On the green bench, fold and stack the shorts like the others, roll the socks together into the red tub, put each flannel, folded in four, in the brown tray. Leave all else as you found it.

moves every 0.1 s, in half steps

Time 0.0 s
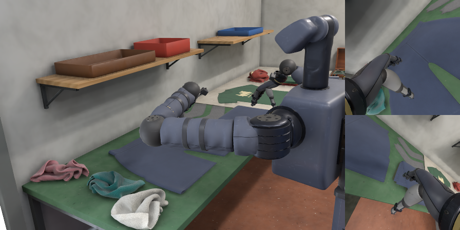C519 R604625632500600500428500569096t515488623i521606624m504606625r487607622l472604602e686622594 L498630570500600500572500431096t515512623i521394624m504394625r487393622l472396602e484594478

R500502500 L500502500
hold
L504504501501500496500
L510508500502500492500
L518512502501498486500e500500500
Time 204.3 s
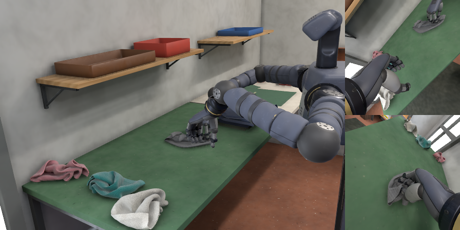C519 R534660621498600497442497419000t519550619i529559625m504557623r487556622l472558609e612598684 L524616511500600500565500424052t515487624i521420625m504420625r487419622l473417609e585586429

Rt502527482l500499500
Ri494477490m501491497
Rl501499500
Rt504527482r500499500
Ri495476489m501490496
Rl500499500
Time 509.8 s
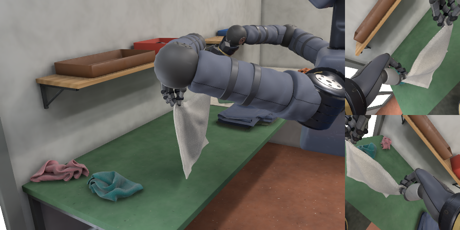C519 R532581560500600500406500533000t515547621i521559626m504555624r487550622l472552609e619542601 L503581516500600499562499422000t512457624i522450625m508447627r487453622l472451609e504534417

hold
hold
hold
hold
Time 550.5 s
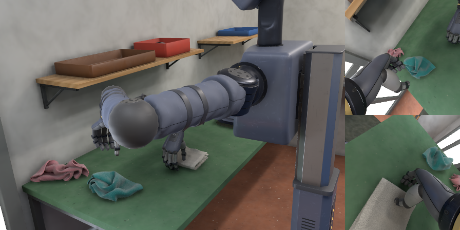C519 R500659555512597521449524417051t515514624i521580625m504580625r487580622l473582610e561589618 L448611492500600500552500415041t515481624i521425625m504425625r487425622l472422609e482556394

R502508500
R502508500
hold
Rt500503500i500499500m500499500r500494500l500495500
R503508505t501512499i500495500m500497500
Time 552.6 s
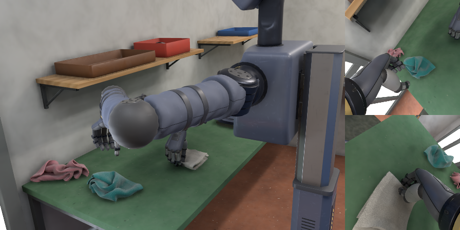C519 R503659559512597520449524417002t518545619i521563624m504562624r488559622l473561610e565589620 L448611492500600500552500415041t515481624i521425625m504425625r487425622l472422609e482556394

Rt503527484i499476491r500498500
R503506505t503528483m501489495l500498500
Ri499475490m501488495r500498499
Rt503529483r500498499
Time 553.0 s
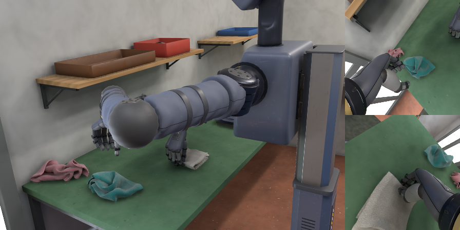C519 R503659559512597520449524417001t517545620i520562625m504561624r488557622l472559610e566588620 L448611492500600500552500415041t515481624i521425625m504425625r487425622l472422609e482556394

hold
Rr500498500l500499500
Rt504530482i501475490m501488495
R500508502
Ri499474489
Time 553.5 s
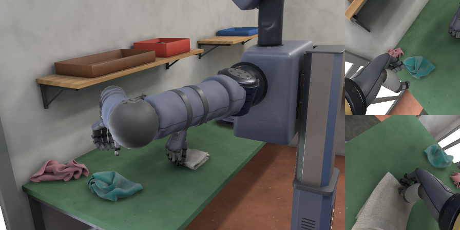C519 R503659559512597520449524417001t519545620i527561625m505561625r487556622l472558610e566588620 L448611492500600500552500415041t515481624i521425625m504425625r487425622l472422609e482556394

Rt502531481m500487494r500498500l500499500
Ri492477490m500486494
Ri495475489
Rl500499500
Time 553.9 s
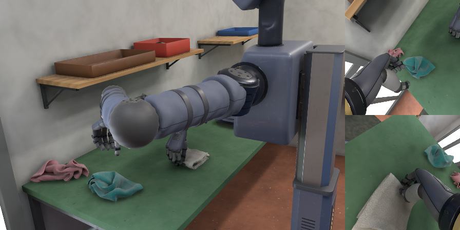C519 R503659559512597520449524417001t514546620i519562625m504561625r487555622l472557610e566588620 L448611492500600500552500415041t515481624i521425625m504425625r487425622l472422609e482556394

Rr500498499
Ri499474488
hold
R503496505
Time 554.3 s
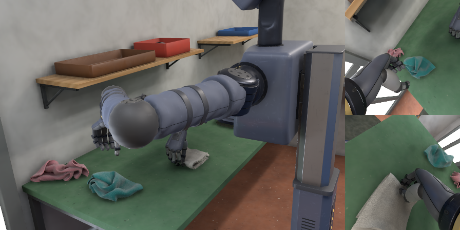C519 R503659559512597521449524417001t515546620i522561626m504561625r487555622l472556610e566588620 L448611492500600500552500415041t515481624i521425625m504425625r487425622l472422609e482556394

R508478512498502500500
R509462516498504502500
R509454516498504502500
R509452516498506502500
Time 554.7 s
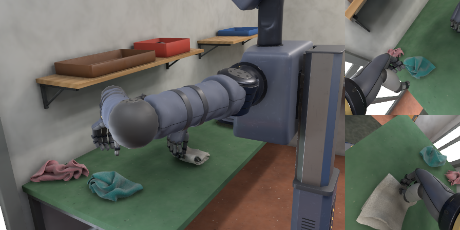C519 R505651562512597519447522418001t515546620i522561626m504561625r487555622l472556610e569585623 L448611492500600500552500415041t515481624i521425625m504425625r487425622l472422609e482556394

R509452516496508501500
R508452518495512503500
R508448520495516503500m500485494
R510444521495520503500
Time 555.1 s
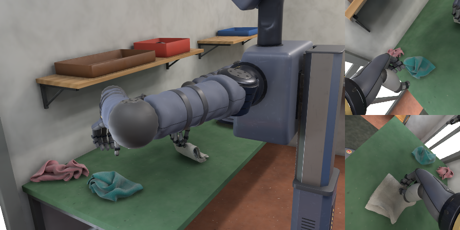C519 R506639566511598514439518423000t515546620i522561626m503561626r487555622l472556610e576580627 L448611492500600500552500415041t515481624i521425625m504425625r487425622l472422609e482556394

R511444523495522505500t506531481
R509442523495522505500i498473488l500499500
R509438523495522505500e536462514
R507436524495524503500
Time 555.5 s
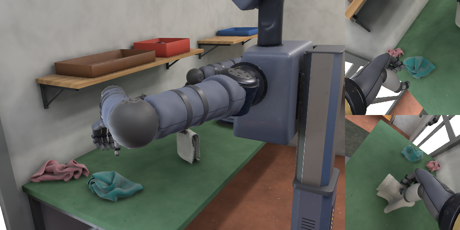C519 R508626571509599509426513434000t514546620i521561626m503561626r487555622l472555610e584574630 L448611492500600500552500415041t515481624i521425625m504425625r487425622l472422609e482556394

R505438524495526503500m502485493r500498500
R505438522497530505500
R505438522499534506500t507531481
R503438521499536504500
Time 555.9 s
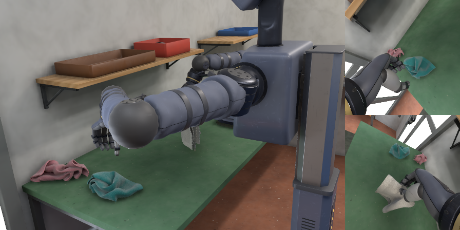C519 R509612576507600505412508452000t513546620i520561626m503561626r487555622l472555610e591568632 L448611492500600500552500415041t515481624i521425625m504425625r487425622l472422609e482556394

R502440519499536506500i499473488
R501440521499536506500
R501442521499536504500m502484493
R500440518499536504500l500499500
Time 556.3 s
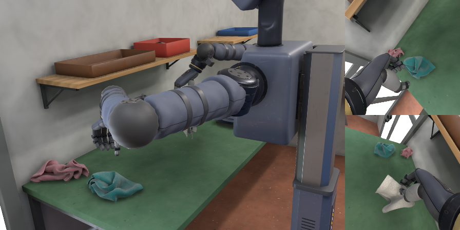C519 R510599580504600502403505477000t513546620i522560626m504562626r487555623l472555610e595563632 L448611492500600500552500415041t515481624i521425625m504425625r487425622l472422609e482556394

R497442516499536506500t507532480e500464500 Le500500500
R495442515499536506500r501497499
R493440513499534504500
R492440510499532504500
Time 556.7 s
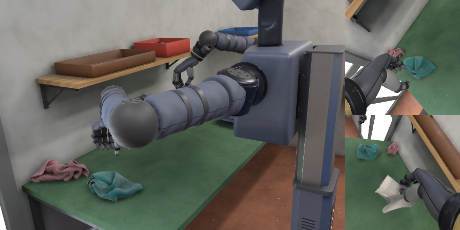C519 R508585583501600500400501503000t513546620i522560626m504562627r487555623l472554610e594557632 L448611492500600500552500415041t515481624i521425625m504425625r487425622l472422609e482557394

R488440508499528504500t508532480
R488442508501526504500
R488442508502524502500
R488444508502522502500
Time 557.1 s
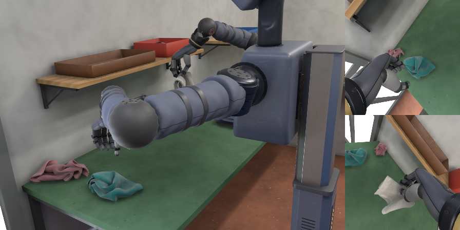C519 R506573585498600500402498522000t513546620i522560626m504562627r487556623l472554610e589551632 L448611492500600500552500415041t515481624i521425625m504425625r487425622l472422609e482557394

R488446508502520502500i497474488
R488446510502520502500r501491496e476456488
R488448510502520502500
R488450508501520504500m500483492
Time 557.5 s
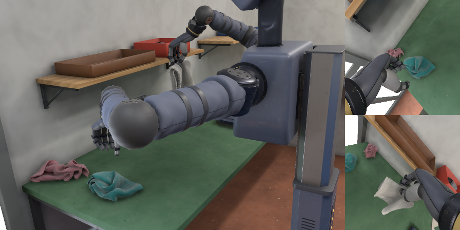C519 R503561587496600502407496536000t513546620i523559626m504562627r487553622l472554610e584543630 L448611492500600500552500415041t515481624i521425625m504425625r487425622l472422609e482557394

R486452507501518504500
R486452509502518502500
R488452510502518502500
R490466506502514502500i497474488
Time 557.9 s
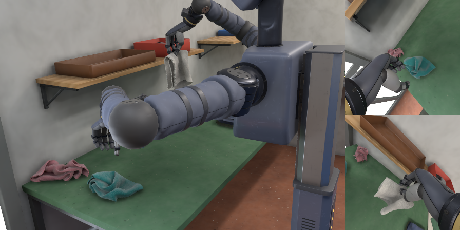C519 R500550588494600503412493548000t512546620i523559626m503562627r487552622l472554610e579537627 L448611492500600500552500415041t515481624i521425625m504425625r487425622l472422609e482557394

R496486501
R500500500m502483492
Rl500499500
Rt510533480
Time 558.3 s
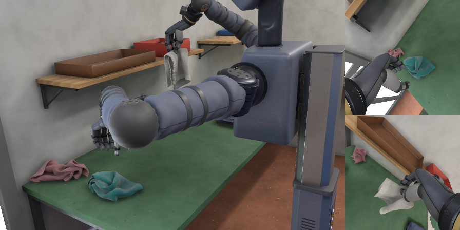C519 R500549589494600503413493549000t511546620i521559626m504562627r487552622l472554610e578536626 L448611492500600500552500415041t515481624i521425625m504425625r487425622l472422609e482557394

hold
hold
R500498500m501482492 L500498500
R500486500i498473487e500478498 L500488500e500482500
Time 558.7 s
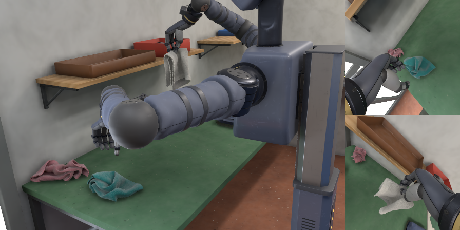C519 R500549589494600503413493549000t511546621i521559626m503562627r487553622l472553610e578536626 L448610492500600500552500415041t515481624i521425625m504425625r487425622l472422609e482557394

R502472500e500462498 L500472500e500466500
R502458500e498452498 L502458500e500456500
R502450498e497448497 L502450500e500454498
R500448498e497446495 L500448500e500452498
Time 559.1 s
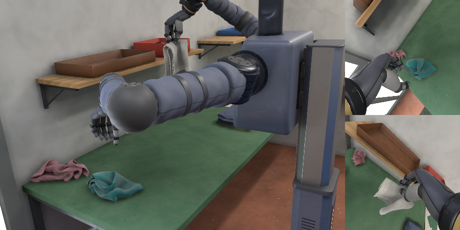C519 R500539588494600503413493549000t512546621i523559626m504562627r487552622l472553610e578527626 L448600492500600500552500415041t515481624i521425625m504425625r487425622l472422609e482549394

R500458500e498452498 L500458500e500456500
R500462500e498454498 L500462500e500458500
R500462500e498454498 L500462500e500458500
R500462500e498456498 L500462500e500458500
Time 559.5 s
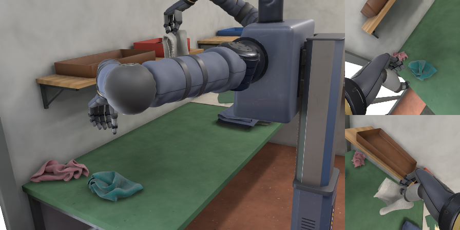C519 R500530589494600503413493549000t512546621i523559626m504562627r487552622l472553610e578518626 L448591492500600500552500415041t515481624i521425625m504425625r487425622l472422609e482539394

R500464500e498458498 L500464500e500460500
R500466500e498460498 L500466500e500462500
R500468500e498460500 L502470500e500464500
R500468500e500458500 L502470500e500460500
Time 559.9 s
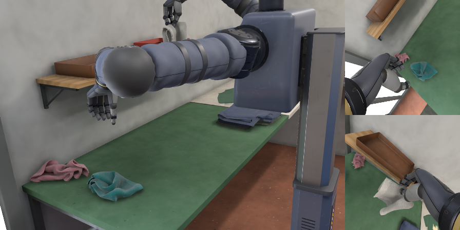C519 R500522588494600503413493549000t512546621i523559626m504562627r487552622l472553610e578510626 L448584492500600500552500415041t515481624i521425625m504425625r487425622l472422609e482532394

R502476500e502460500 L500476500e500460500
R502488500 L500486500e500476500
hold
L500504500
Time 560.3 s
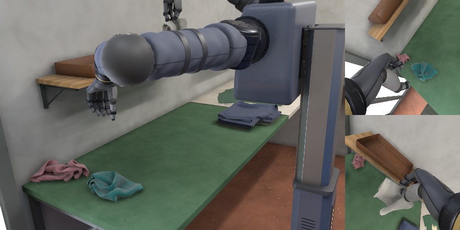C519 R500519589494600503413493549000t512546621i523559626m504562627r487552622l472553610e579506626 L448581492500600500552500415041t515481624i521425625m504425625r487425622l472422609e482526394

hold
hold
hold
hold
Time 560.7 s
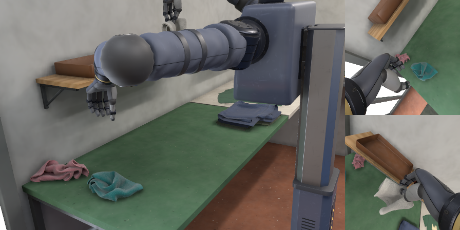C519 R500519589494600503413493549000t512546621i523559626m504562627r487552622l472553610e579506626 L448581492500600500552500415041t515481624i521425625m504425625r487425622l472422609e482526394

hold
R500502500
hold
hold
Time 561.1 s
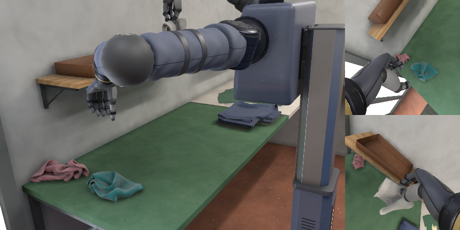C519 R500519589494600503413493549000t512546621i523559626m504562627r487552622l472553610e579506626 L448581492500600500552500415041t515481624i521425625m504425625r487425622l472422609e482526394

hold
R490506506
R481512512500502500500
R474514515
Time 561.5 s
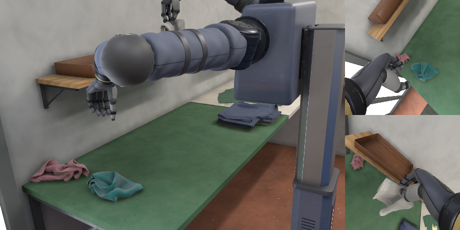C519 R497521590494600503413493550000t512546621i523559626m504562627r487552622l472553610e578506626 L448581492500600500552500415041t515481624i521425625m504425625r487425622l472422609e482526394

R474514515502502502500
R474514515
R475514513502502502500
R474514515
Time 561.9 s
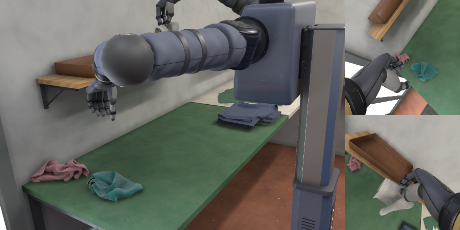C519 R491523593493600504414492550000t512546621i523559626m504562627r487552622l472553610e575508626 L448581492500600500552500415041t515481624i521425625m504425625r487425622l472422609e482526394

R472514516502502502500
R471516518
R469516518502504500500m501482491
R469514518502504502500
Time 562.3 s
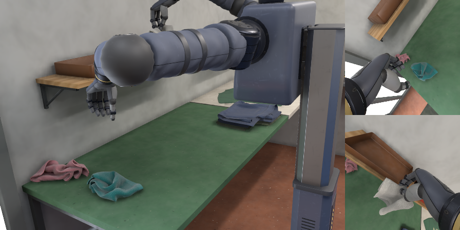C519 R485526597492600505415491552000t512546621i523559626m504562627r487552622l472553610e572510626 L448581492500600500552500415041t515481624i521425625m504425625r487425622l472422609e482526394

R469514520
R469514522500502502500
R466516523502504502500
R464516523e483494492
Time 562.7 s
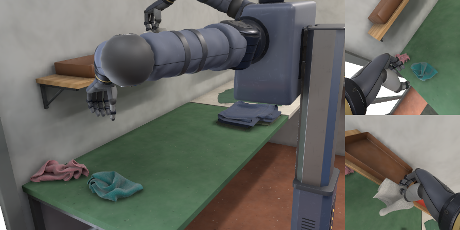C519 R477529602491599506416490553000t512546621i523559626m504562627r487552622l472553610e569512625 L448581492500600500552500415041t515481624i521425625m504425625r487425622l472422609e482526394

R464516525e485494493
R464512525502502502500e485504495
R462514524e481508494
R461514526502500502500e479502491
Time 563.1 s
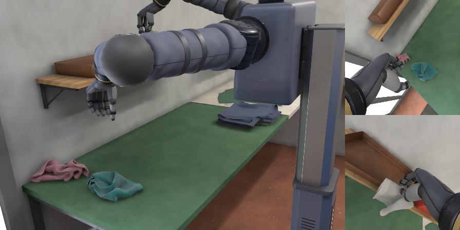C519 R469532607491599506417489554000t512546621i523559626m504562627r487552622l472553610e565513624 L448581492500600500552500415041t515481624i521425625m504425625r487425622l472422609e482526394

R461514528502502502500
R461514526501502504500
R461516526
R461518526503500503500
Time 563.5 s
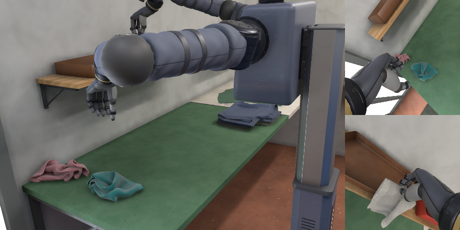C519 R461534613489599507417487554000t512546621i523559626m504562627r487552622l472553610e561514622 L448581492500600500552500415041t515481624i521425625m504425625r487425622l472422609e482526394

R462518524503502503500
R464522525503502505500
R464524525t509533479
R466524523502500502500
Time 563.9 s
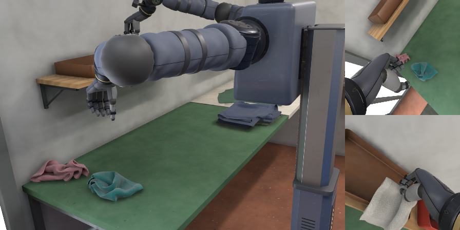C519 R452539618487599508418485555000t512546621i523559626m504562627r487552622l472553610e556517620 L448581492500600500552500415041t515481624i521425625m504425625r487425622l472422609e482526394

R467522521503500503500
R469524522503500505500
R469524520
R471524520501500504500e484504490
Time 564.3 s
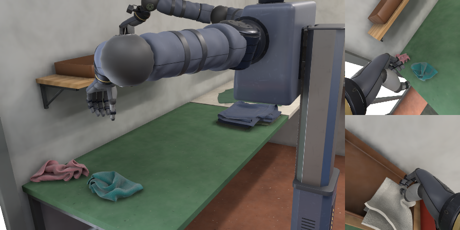C519 R445543623485598510418483554000t512546621i523559626m504562627r487552622l472553610e552520617 L448581492500600500552500415041t515481624i521425625m504425625r487425622l472422609e482526394

R471524518503500505500e484498488
R473524519e482504488
R476522517503500505500e480510489
R476522517503500505500e482506490
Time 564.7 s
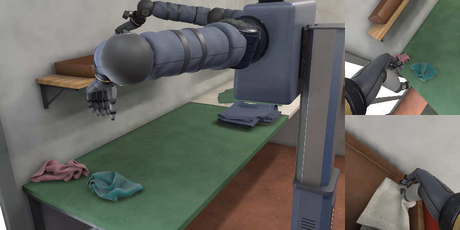C519 R440548627483598511418479554000t512546621i523559626m504562627r487552622l472553610e548521615 L448581492500600500552500415041t515481624i521425625m504425625r487425622l472422609e482526394

R478524518
R476520515503500505500
R479520514
R479520514
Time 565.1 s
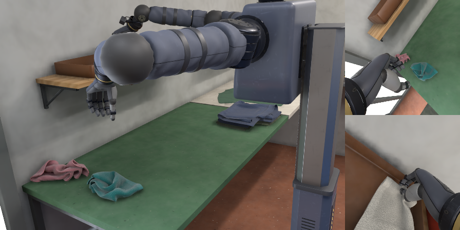C519 R435552630481597512418477553000t512546621i523559626m504562627r487552622l472553610e544524612 L448581492500600500552500415041t515481624i521425625m504425625r487425622l472422609e482526394

R478518516502502502500
R479518514
R481516512
R488512508
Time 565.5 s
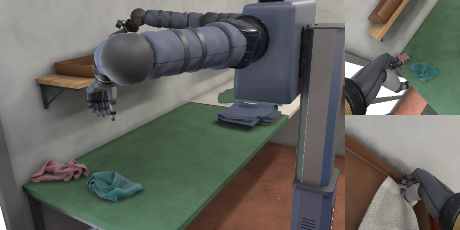C519 R430555633480597513419476554000t512546621i523559626m504562627r487552622l472553610e540525608 L448581492500600500552500415041t515481624i521425625m504425625r487425622l472422609e482526394

R497506503502500502500
hold
hold
hold
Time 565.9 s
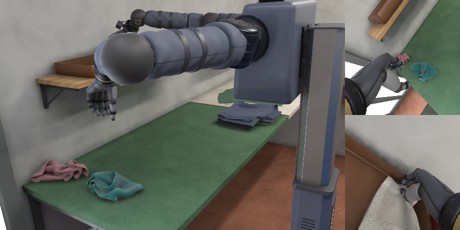C519 R430555633479597513419475553000t512546621i523559626m504562627r487552622l472553610e540526608 L448581492500600500552500415041t515481624i521425625m504425625r487425622l472422609e482526394

R500510500498500498500
R500516500
R502518498498500498500
R502516498t509533480
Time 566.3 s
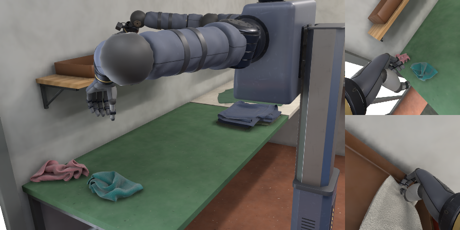C519 R430557633481597513419477553000t512547621i523559626m504562627r487552622l472553610e540527608 L448581492500600500552500415041t515481624i521425625m504425625r487425622l472422609e482526394

Rt507524487i497479491m501485493r501497498l500501500
R500508502t504504499i497492497m500493496r501503499l500506500
Rt503489503i497500499m500497497r500507500l500509500
R497506503t503487504r500506500l499507500
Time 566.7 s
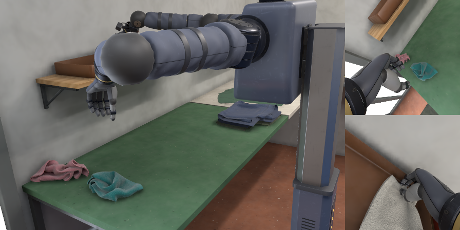C519 R430558633481597512419477554002t512544621i523560626m503563627r487558622l472560610e539527608 L448581492500600500552500415041t515481624i521425625m504425625r487425622l472422609e482526394

R497506503t504482503i497505499m501499497r500509500l500507500
R498506502t505483503i497504499r500506500
R498508502t505480502i497507499m500504498r500506500l501506500
R498508502t504480503i499505500m500505500l501505500
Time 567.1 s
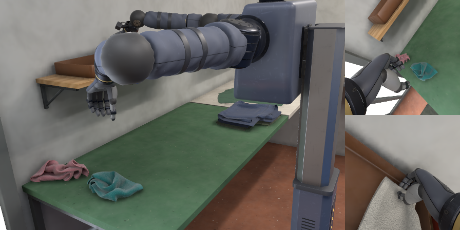C519 R430557633481597513419477554017t516532623i519565625m504564624r487566622l472566610e539526607 L448581492500600500552500415041t515481624i521425625m504425625r487425622l472422609e482526394

R496508501t502479502i501505501m500506501r500504500l500506500
Rt501478501i502505500m500506501r500505500l500506500
R498512502t500480501
R497512503t500480500i501504500m500505500r500505500l500505500
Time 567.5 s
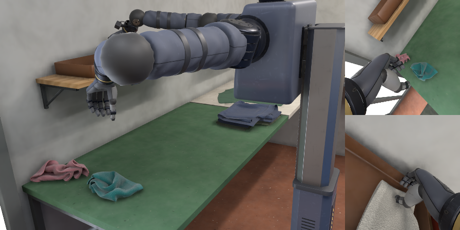C519 R429556634481597512419477554036t517520624i521571625m504570625r487571622l473573610e538526606 L448581492500600500552500415041t515481624i521425625m504425625r487425622l472422609e482526394

R497512503t500482500i500504500m500504500r500504500l500504500
R497512503t499484501m500505501
Rt499488501i500501500m500506501
Rt498491501
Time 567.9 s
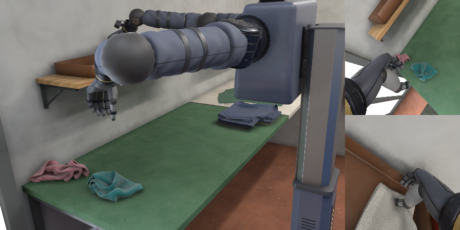C519 R429556633481597512419478554045t516512624i521574625m504571625r487574622l472576610e537526605 L448581492500600500552500415041t515481624i521425625m504425625r487425622l472422609e482526394

Rt498494500m500507501
Rt498496500
Rt498497500m500507501
R497514505t498498501m500507501
R494504507t498499501m500507501
R492490506t497500501m500507501
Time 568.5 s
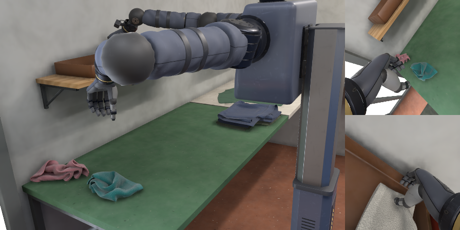C519 R429555634481598512419478554045t515514625i521574625m504575625r487574622l472576610e537525605 L448581492500600500552500415041t515481624i521425625m504425625r487425622l472422609e482526394

R494480507t497500500
R500470502t498501500
R507462497t500504500m500499500
R514456493t501505499m500496499
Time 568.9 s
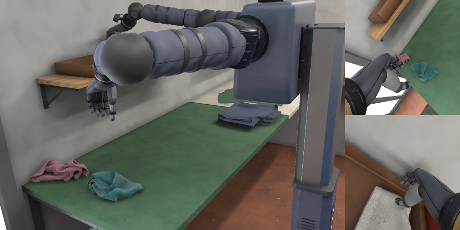C519 R429548634481597512419478554045t513516625i521574625m504578626r487574622l472576610e536522604 L448581492500600500552500415041t515481624i521425625m504425625r487425622l472422609e482526394

R521460490t502505499m500495499
R525464491
R527468490498498498500e523474517
R529472488498496498500e522474519
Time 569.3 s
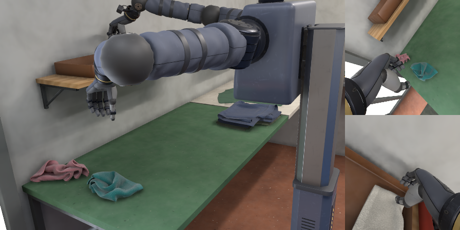C519 R433541632482598512418478553039t515520624i521574625m504574625r487575622l472576610e541519608 L448581492500600500552500415041t515481624i521425625m504425625r487425622l472422609e482526394

R532474485498496498500
R535476483498496498500
R536482484499496496500
R538486484497496495500
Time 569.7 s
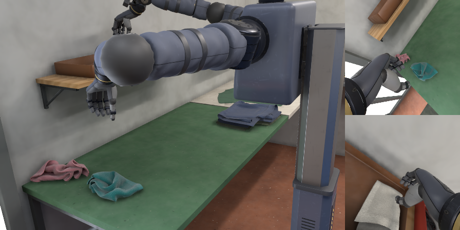C519 R441535628483598511416480551039t515520624i521574625m504574625r487575622l472576610e547516613 L448581492500600500552500415041t515481624i521425625m504425625r487425622l472422609e482526394

R536490484497496497500
R534492485498496498500
R534494485498496498500
R532496485
